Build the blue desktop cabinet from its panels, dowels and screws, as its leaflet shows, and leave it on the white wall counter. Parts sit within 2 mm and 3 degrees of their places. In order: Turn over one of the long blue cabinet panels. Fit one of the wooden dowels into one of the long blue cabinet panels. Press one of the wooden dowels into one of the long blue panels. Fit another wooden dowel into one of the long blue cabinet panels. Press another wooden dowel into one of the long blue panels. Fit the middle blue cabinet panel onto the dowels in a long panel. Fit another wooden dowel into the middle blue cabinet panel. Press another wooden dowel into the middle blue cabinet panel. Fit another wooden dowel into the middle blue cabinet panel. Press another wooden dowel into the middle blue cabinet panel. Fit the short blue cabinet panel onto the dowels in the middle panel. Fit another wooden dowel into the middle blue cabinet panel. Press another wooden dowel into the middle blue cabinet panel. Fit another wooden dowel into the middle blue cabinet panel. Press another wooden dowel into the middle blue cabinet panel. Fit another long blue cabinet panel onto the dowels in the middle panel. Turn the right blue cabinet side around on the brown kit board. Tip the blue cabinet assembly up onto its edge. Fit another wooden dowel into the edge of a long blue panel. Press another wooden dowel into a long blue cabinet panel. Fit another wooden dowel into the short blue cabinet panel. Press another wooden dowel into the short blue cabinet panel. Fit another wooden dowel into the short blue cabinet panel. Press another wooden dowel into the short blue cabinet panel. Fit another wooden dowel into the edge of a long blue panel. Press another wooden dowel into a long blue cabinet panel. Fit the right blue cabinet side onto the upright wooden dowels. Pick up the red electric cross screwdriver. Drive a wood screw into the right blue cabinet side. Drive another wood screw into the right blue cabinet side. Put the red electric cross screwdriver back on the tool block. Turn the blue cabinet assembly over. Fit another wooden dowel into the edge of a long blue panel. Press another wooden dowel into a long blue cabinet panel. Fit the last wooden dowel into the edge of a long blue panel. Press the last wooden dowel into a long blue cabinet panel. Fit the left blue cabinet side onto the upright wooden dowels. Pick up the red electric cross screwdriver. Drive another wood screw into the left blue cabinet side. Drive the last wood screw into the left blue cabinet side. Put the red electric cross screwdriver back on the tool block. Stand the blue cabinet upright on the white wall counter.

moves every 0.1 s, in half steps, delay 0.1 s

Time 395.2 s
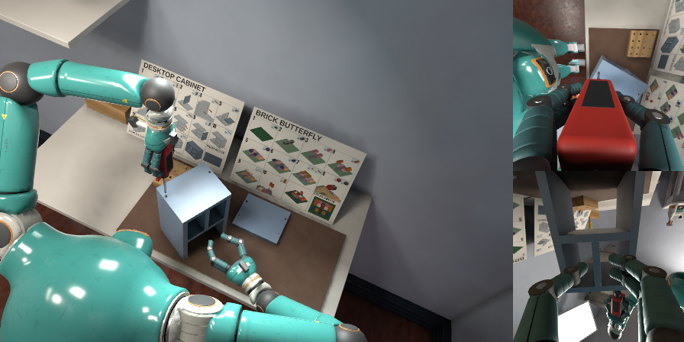C554 R509780387435500576424500435030t500476645i512522646m488523646e580726303 L469717408500600497542503591035t500526645i512474646m488474646e395667418

hold
Lt500464482i500529489m500528490
L500518500
hold
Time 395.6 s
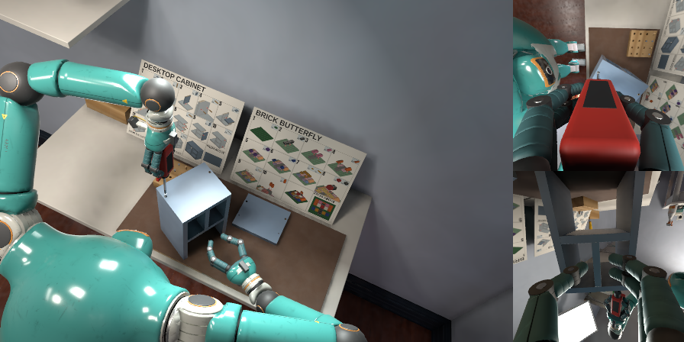C554 R509781387435500576424499435030t500476645i512522646m488523646e580726303 L469718408500600497542503591035t500526645i512474646m488474645e395667418

L498518499
hold
hold
L499518502
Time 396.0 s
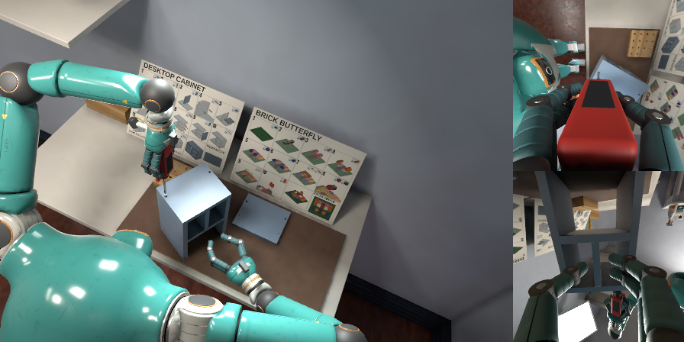C554 R509781387435500576424500435030t500476645i512522646m488523646e580726303 L469718408500600497542503591035t500526644i512474646m488474645e395667418

hold
L500518500
hold
hold
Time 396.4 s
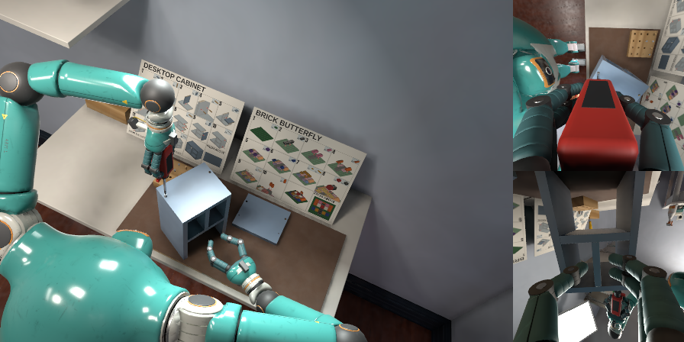C554 R509780387435500576424500435030t500476645i512522646m488523646e580726303 L469718408500600497542503591035t500526644i512473646m488474645e395668418

L500518500
L500518500
hold
L499518502
